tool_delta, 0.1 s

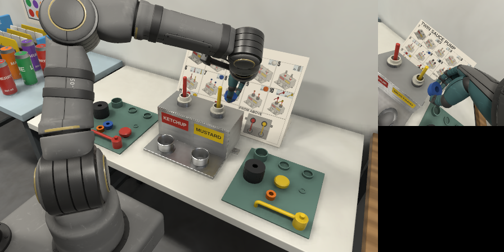R 124 383 648, -16 98 13, 47 -5 88, 25, tips 13 19 104, 20 57 105, 5 55 105. Base. Camera 616, 1 60 80, 100 -2 0

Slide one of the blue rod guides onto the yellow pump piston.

R530531493505480489485t501513497i499493498m500494498 B500500500
